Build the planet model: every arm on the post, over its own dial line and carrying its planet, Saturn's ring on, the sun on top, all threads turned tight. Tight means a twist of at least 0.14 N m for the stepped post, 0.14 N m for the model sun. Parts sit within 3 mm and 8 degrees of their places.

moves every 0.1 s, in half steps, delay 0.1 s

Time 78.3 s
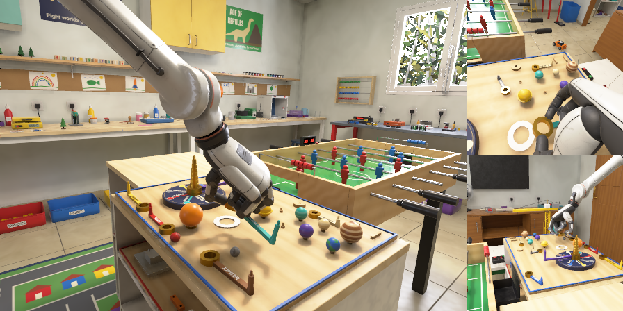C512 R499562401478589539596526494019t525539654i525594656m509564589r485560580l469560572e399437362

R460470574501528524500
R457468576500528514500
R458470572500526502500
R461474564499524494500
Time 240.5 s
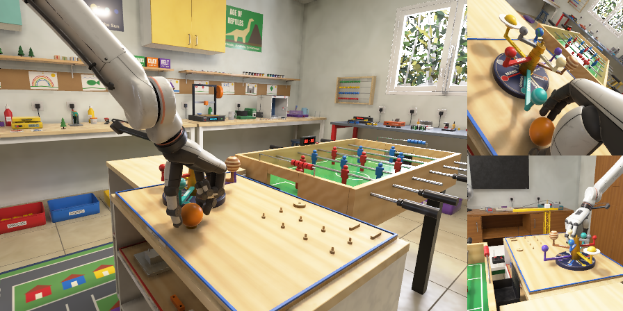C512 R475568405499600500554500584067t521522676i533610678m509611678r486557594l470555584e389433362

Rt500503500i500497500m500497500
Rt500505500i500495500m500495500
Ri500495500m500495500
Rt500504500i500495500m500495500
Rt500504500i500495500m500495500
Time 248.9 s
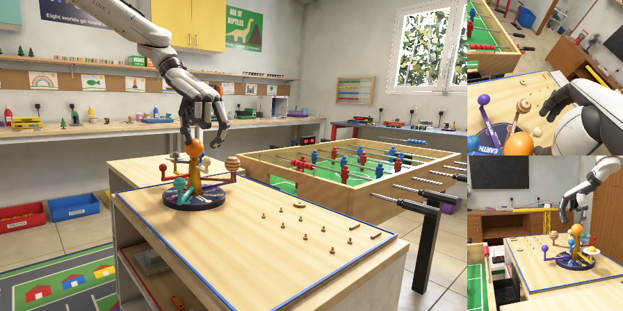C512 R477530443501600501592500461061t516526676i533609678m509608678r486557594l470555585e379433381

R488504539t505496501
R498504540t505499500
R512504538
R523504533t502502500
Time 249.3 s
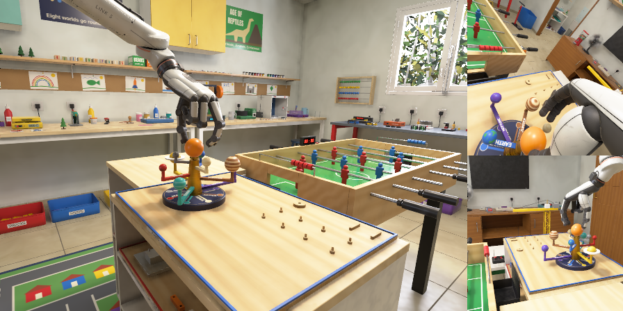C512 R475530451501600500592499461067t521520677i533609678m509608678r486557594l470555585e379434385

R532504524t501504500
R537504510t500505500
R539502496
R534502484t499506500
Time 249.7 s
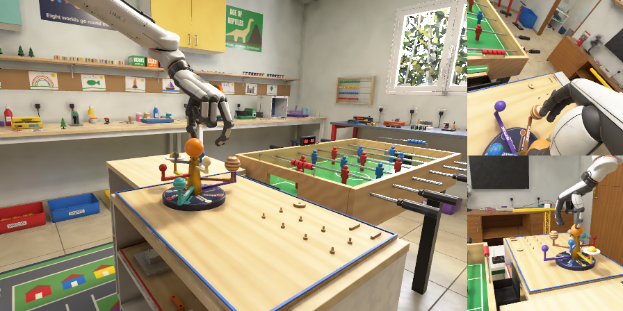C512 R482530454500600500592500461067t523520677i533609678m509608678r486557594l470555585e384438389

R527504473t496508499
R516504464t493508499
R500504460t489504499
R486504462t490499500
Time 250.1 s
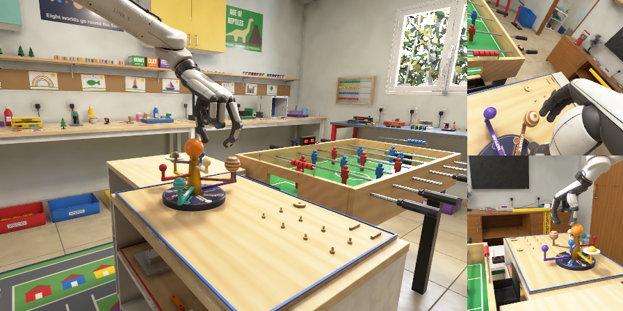C512 R487530448500600500592500461056t525531676i533609678m509608678r486557594l470555585e386438388

R475506473t493496500
R466506482t495494501
R460506496t497491501
R461506510t500490501
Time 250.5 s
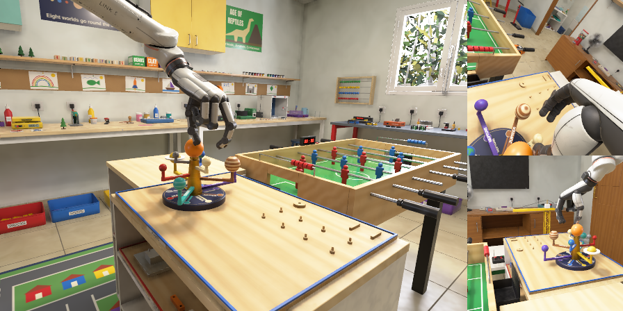C512 R481530442501600501592500461055t516532676i533609678m509608678r486557594l470555585e381434382

R465506522t503490501
R474506531t505493501
R488504537t506496501
R497504542t506499500
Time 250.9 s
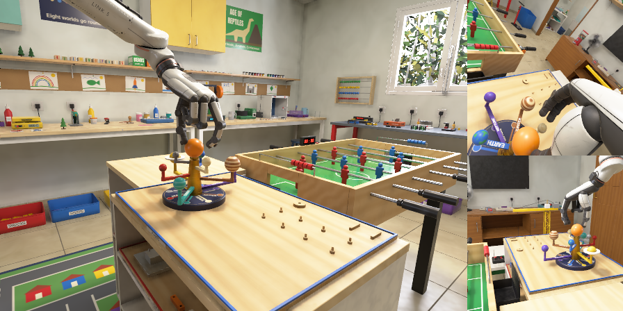C512 R475530447501600500592499461066t517521677i533609678m509608678r486557594l470555585e378433382

R512504540t505501500
R523504533t503502500
R532504522t501504500
R537504510t500504500
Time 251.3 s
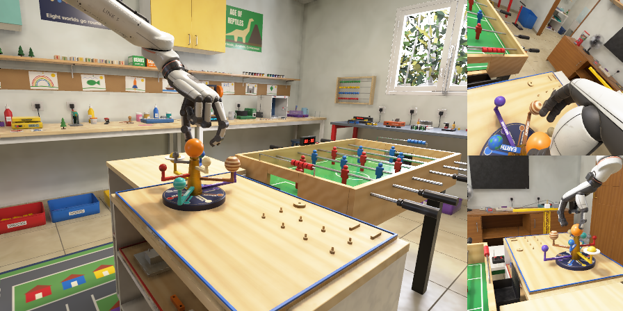C512 R478530454500600500592500461066t523521677i533609678m509608678r486557594l470555585e382436388

R537502496t499504500
R536502484t499505500
R527504473t496507499
R516504464t493508499
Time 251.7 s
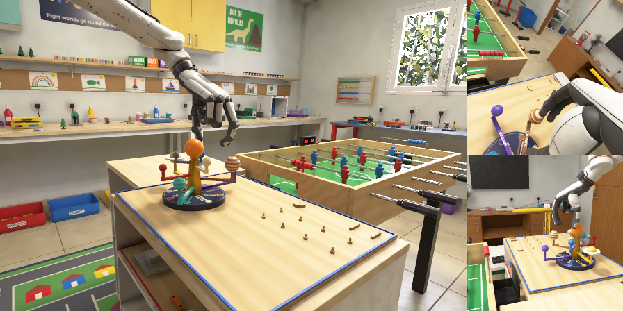C512 R485530453500600500592500461066t529521677i533609678m509608678r486557594l470555585e386438389

R500504460t489505499
R486506462t489499500
R475506471t493497500
R466506482t495494500
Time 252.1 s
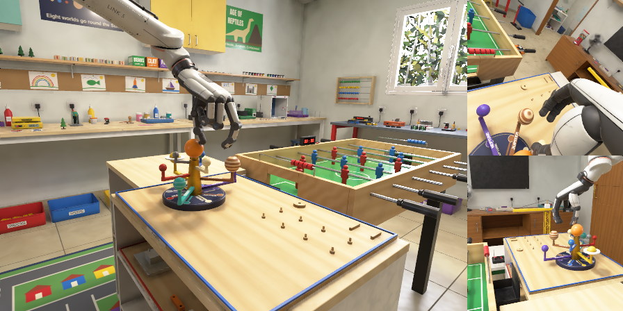C512 R485530444500600501592500461054t520532676i533609678m509608678r486557594l470555585e384436385

R460506498t498492501
R459506510t500490501
R465504522t503490501
R474504531t505492501
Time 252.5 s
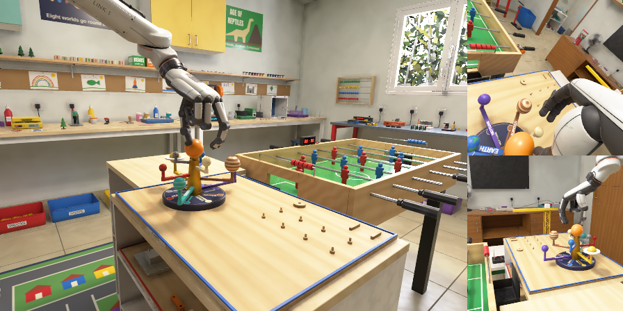C512 R477530443501600500592500461061t515526676i533609678m509608678r486557594l470555585e379433381

R486504539t505496501
R498506540t505498501
R512504538t504501500
R523504531t503503500
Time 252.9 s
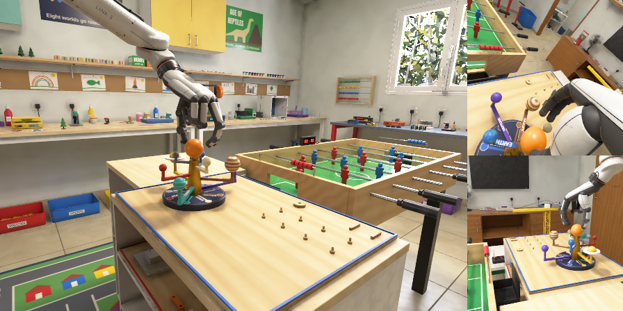C512 R475531451501600500592499461067t521520677i533609678m509608678r486557594l470555585e380434385

R532504522t501504500
R537504510t500504500
R539502496t500505500
R536502484t499506499
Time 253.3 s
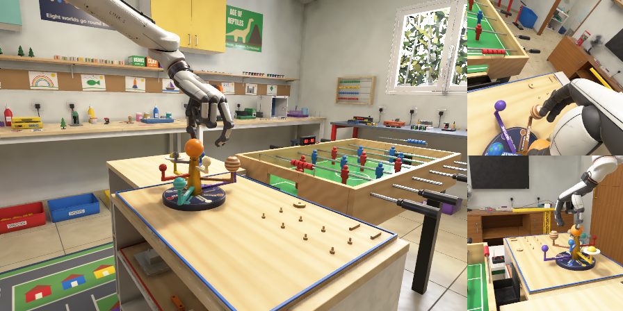C512 R482531454500600500592500461067t524520677i533609678m509608678r486557594l470555585e384438389

R527504473t496508499
R516504464t493509499
R500504460t490505499
R486506464t490499500
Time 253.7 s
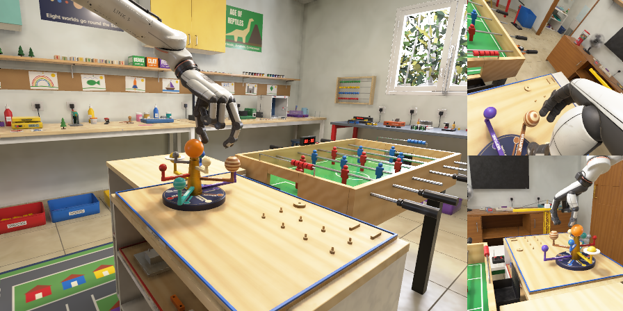C512 R487530448500600500592500461056t525530676i533609678m509608678r486557594l470555585e386438388

R475506473t493496500
R466506482t495494500
R460506496t497491501
R461506508t500489501
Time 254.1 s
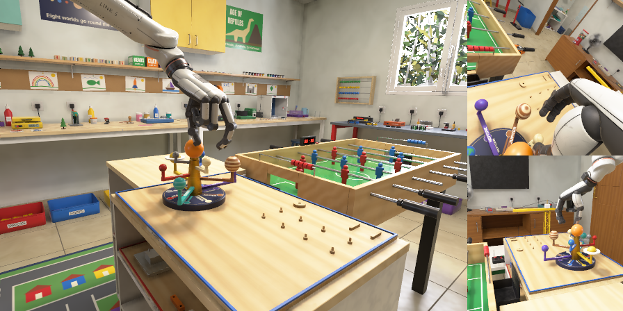C512 R481530442501600501592500461054t516533675i533609678m509608678r486557594l470555585e381434382

R465504522t503489502
R474504533t505492501
R486504539t505496501
R496506538t505499500
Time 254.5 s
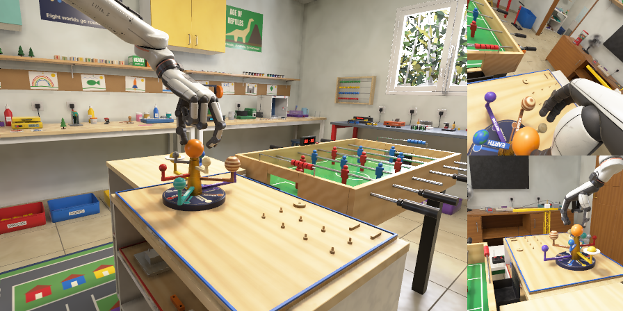C512 R475530447501600500592499461066t518521677i533609678m509608678r486557594l470555585e379433382

R501504526t504501500
Rt503502500
Rt500504500
hold
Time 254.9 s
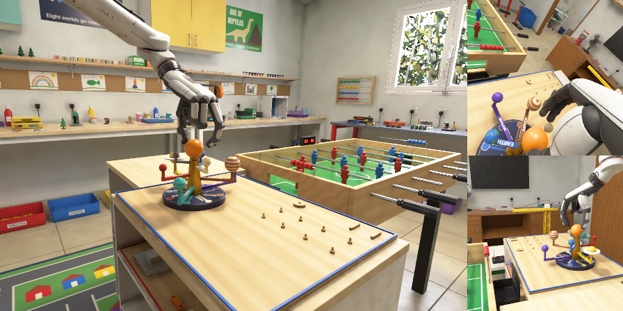C512 R475531451500600500592500461066t522521677i533609678m509608678r486557594l470555585e380435386

R504502504
R512504515t499503500
R523504525t499504500
R534504522
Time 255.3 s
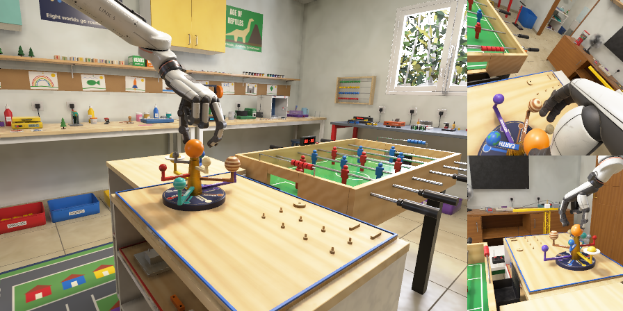C512 R476531452500600500592500461065t520522677i533609678m509608678r486557594l470555585e381435386

R539504510
R539504496500500500500t501506499
R536506482t500507499
R527506471t497509499
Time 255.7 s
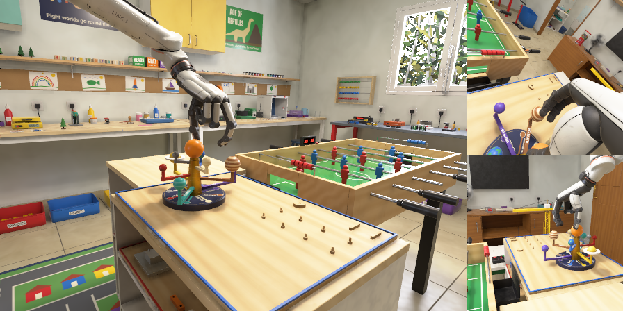C512 R484531454499600500592501461066t526521677i533609678m509608678r486557594l470555585e385438390

R516506464t493508499
R500504462t491503499
R488504464t492498500
R477504473t495495500
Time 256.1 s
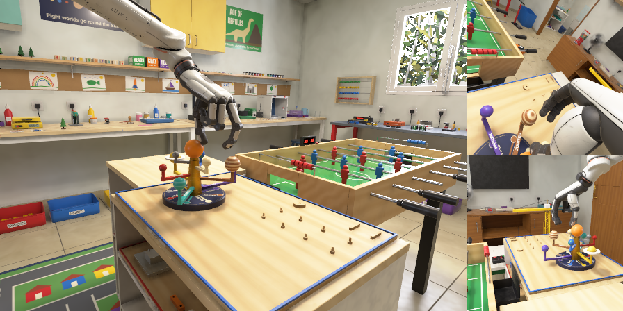C512 R486531446500600501592500461055t521532676i533609678m509608678r486557594l470555585e385437386

R468506482t496493501
R462506496t498491501
R461506510t500489501
R465506524t503490501
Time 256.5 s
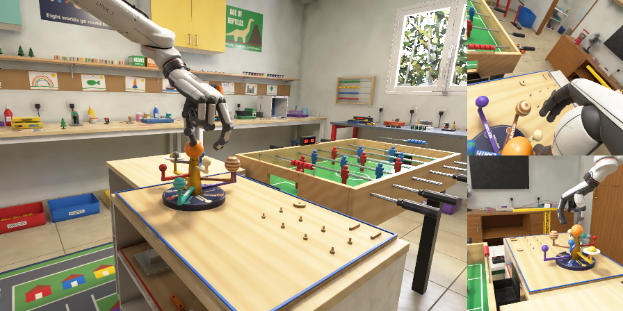C512 R479531442500600501592500462057t515530676i533609678m509608678r486557594l470555585e380433382

R474506533t505493501
R488504539t505496501
R500504540t505498501
R514504538t504501500
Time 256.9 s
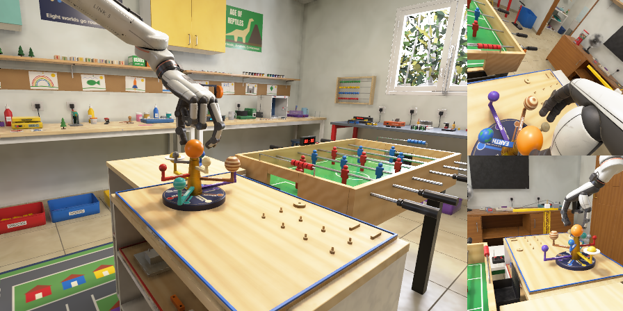C512 R474531449500600500592500461067t520520677i533609678m509608678r486557594l470555585e379434384

R525504533
R532502524t501504500
R537502510t500504500
R539504496t499505500
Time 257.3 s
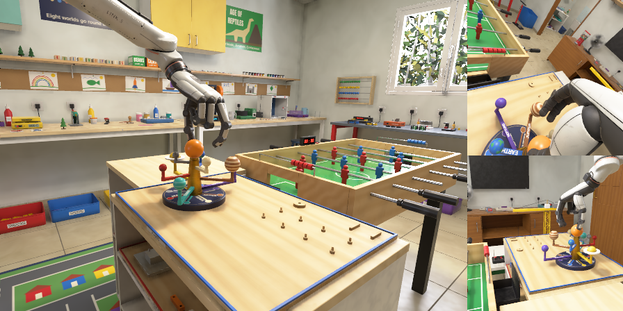C512 R480531454500600500592500461066t523521677i533609678m509608678r486557594l470555585e383437389

R534504484
R525504473t497507499
R516504464t493508499
R500506460t489505499
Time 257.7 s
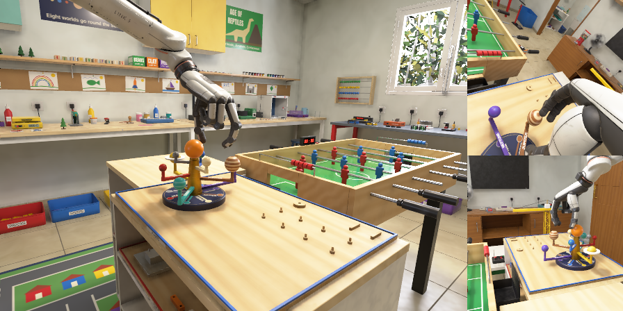C512 R486531451500600501592501461060t530527677i533609678m509608678r486557594l470555585e386438389

R486506464t489499500
R475504473t493496500
R466506482t495494500
R460506496t497492501
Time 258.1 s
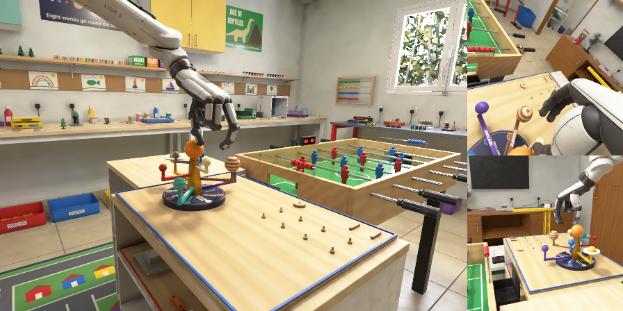C512 R484531443500600501592500461054t518533675i533609678m509608678r486557594l470555585e383435384

R461506510t500490501
R465504522t503490501
R474504531t505492501
R486504539t505495501
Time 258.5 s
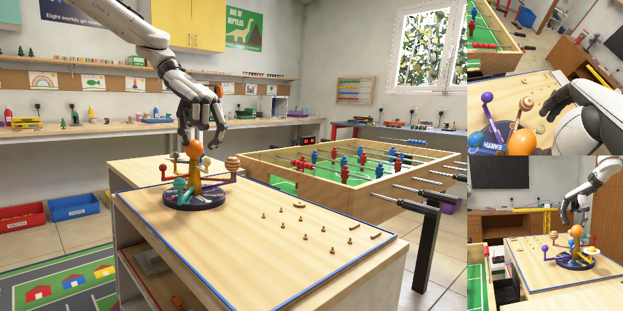C512 R476531445500600500592500461063t516523676i533609678m509608678r486557594l470555585e379433382

R494504540t505498501
R492502533t504501500
R485502523t502503500
R483512512t500504500
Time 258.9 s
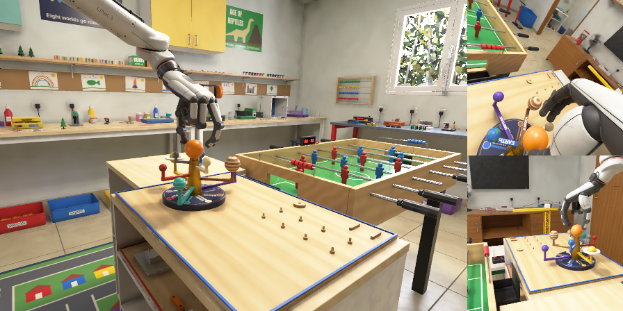C512 R474531452500600500592500461066t522521677i533609678m509608678r486557594l470555585e380435386

R485522504
R492528503t499502500
R496524504
R500516502
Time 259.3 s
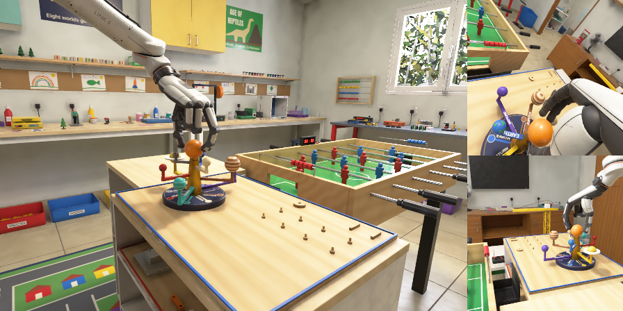C512 R471535452500600500592500461063t521524677i533609678m509608678r486557594l470555585e379435386

hold
hold
hold
Rt500505500i500495500m500494500
hold
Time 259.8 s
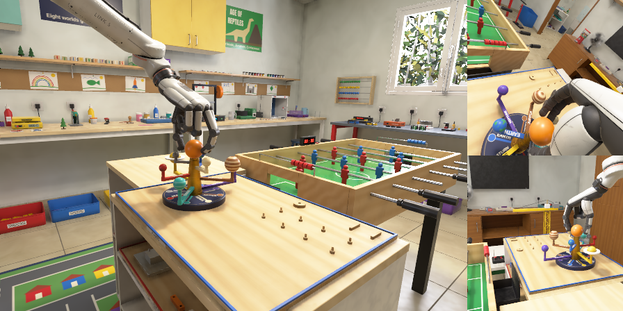C512 R471536452500600500592500461062t521524677i533608678m509608678r486557594l470555585e379435386

Rt500505500i500494500m500494500
R500502504t500505500i500494500m500499500
Rt500505500i500494500m500499499
Rt500505500i500500499
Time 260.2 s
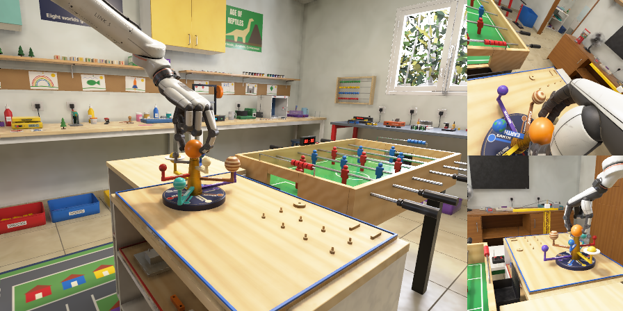C512 R471536452500600500592500461050t521531677i534602679m509603679r486557594l470555585e379435386

Rt500503499i500496499m500496499r500500499
Rt501510497i499493498m499492498r500500496l500501497
Rt501515496i499489498m499489497l501500496
Rt501517496i499489498r500500496l501501496
R500502504500510500500r500500496l501501496
R502502504500528500500r500500496
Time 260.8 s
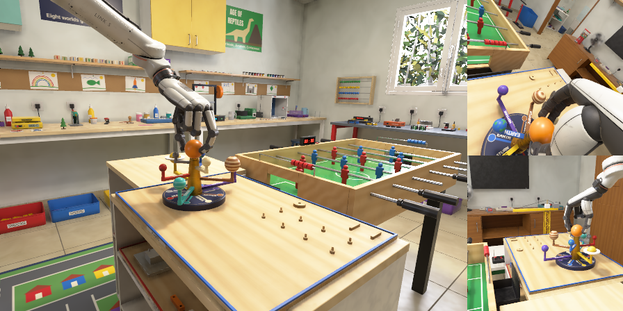C512 R471536452500600500592500462047t521533676i534601678m509602678r486557590l470556581e379435386

R502502504500542500500r500501496l500501497
R502502504498546502500t502516497r499501496l500501497
R502502504498548502500
R502502504500550502500t504516497r500501496l500501497
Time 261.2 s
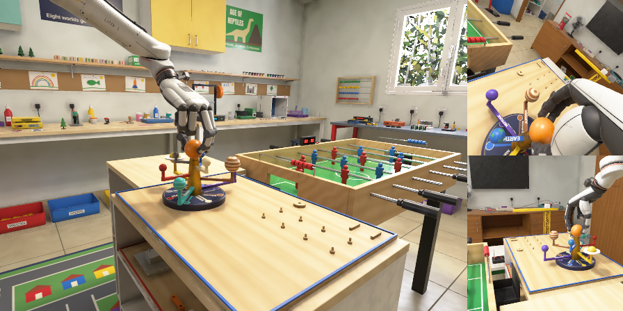C512 R471536452500600500579500439047t520533676i534601678m509602678r486558585l470557576e383439393

R500502504500550502500
R502502504500550502500r500501497l500501497
R502502504498550502500r499502498
R502502504498548502500
